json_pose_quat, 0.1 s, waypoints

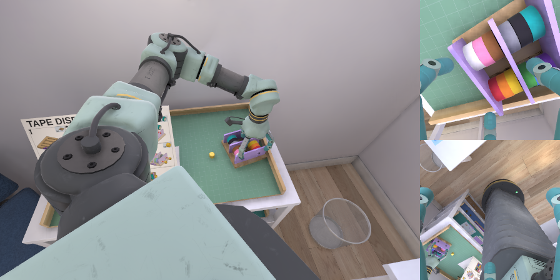R 333 -332 543, 0 0 -100, -99 11 0, 142, tips 0 -82 147, 71 41 147, -71 41 147. L 468 313 89, 0 -1 -100, 31 95 -1, 100, tips 0 58 147, 50 -29 147, -50 -29 147. Base. Head 51 51. Camera 72 59 685, 39 49 -78, 78 -63 0
{"right": {"position": [0.333, -0.332, 0.543], "rotation": [0.001, 0.669, -0.743, -0.002], "gripper": 0.142, "thumb": [0.000, -0.082, 0.147], "index": [0.071, 0.041, 0.147], "middle": [-0.071, 0.041, 0.147]}, "left": {"position": [0.468, 0.313, 0.089], "rotation": [0.001, -0.158, -0.987, 0.003], "gripper": 0.100, "thumb": [0.000, 0.058, 0.147], "index": [0.050, -0.029, 0.147], "middle": [-0.050, -0.029, 0.147]}, "base": [0.000, 0.000, 0.000], "head": [0.895, 0.897]}

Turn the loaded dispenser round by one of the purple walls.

{"right": {"rotation": [0.002, 0.668, -0.744, -0.004]}, "left": {"position": [0.467, 0.315, 0.071], "rotation": [-0.001, -0.159, -0.987, 0.000], "gripper": 0.099, "index": [0.051, -0.029, 0.146], "middle": [-0.051, -0.029, 0.146]}, "head": [0.880, 0.897]}
